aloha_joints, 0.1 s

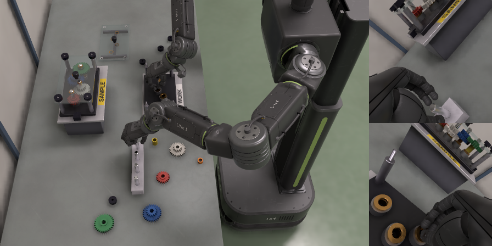R joints 103 16 -121 110 52 -67 111, 500 -8 51, 1 0 -100, 100 -4 1, 0, tips 13 35 103, 19 47 104, 5 46 104, -8 34 54, -18 33 49. L joints 98 56 -115 104 59 -45 54, 568 239 68, 0 0 -100, -99 17 0, 22, tips 13 -22 104, 20 -57 105, 5 -57 105, -8 -34 56, -18 -33 50. Torso joints 711. Base. Camera 457 1000 1173, -3 -60 -80, -100 5 0
[1.719, 0.978, -2.001, 1.817, 1.038, -0.789, 0.942, 0.28, 0.013, -0.022, 0.104, 0.020, -0.057, 0.105, 0.005, -0.057, 0.105, -0.008, -0.034, 0.056, -0.018, -0.033, 0.050, 1.793, 0.278, -2.119, 1.914, 0.902, -1.176, 1.932, 0.00, 0.013, 0.035, 0.103, 0.019, 0.047, 0.104, 0.005, 0.046, 0.104, -0.008, 0.034, 0.054, -0.018, 0.033, 0.049, 0.711, 0.000, 0.000, 0.000]

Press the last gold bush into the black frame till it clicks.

[1.718, 0.974, -2.001, 1.810, 1.044, -0.788, 0.938, 0.28, 0.013, -0.021, 0.104, 0.020, -0.057, 0.105, 0.005, -0.057, 0.105, -0.008, -0.034, 0.056, -0.017, -0.033, 0.049, 1.769, 0.273, -2.131, 1.898, 0.886, -1.166, 1.935, 0.09, 0.013, 0.029, 0.105, 0.020, 0.048, 0.105, 0.006, 0.049, 0.106, -0.008, 0.034, 0.055, -0.018, 0.033, 0.050, 0.710, 0.000, 0.000, 0.000]
